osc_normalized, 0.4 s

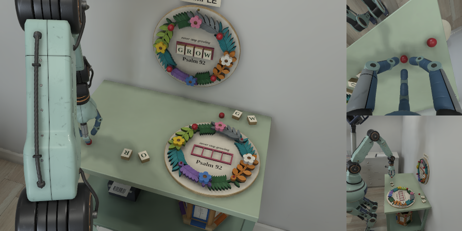R 363 188 41, 0 0 -100, 87 50 0, 26, tips 0 -21 147, 18 10 147, -18 10 147. Base. Camera -280 -272 812, 72 19 -67, 29 -96 4

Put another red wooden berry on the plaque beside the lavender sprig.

[-0.005, -0.002, -0.108, 0.000, 0.000, 0.000, 0.64, 0.000, 0.000, 0.000, 0.000, 0.000, 0.000, 0.000, 0.000, 0.000, 0.000, 0.000, 0.000]
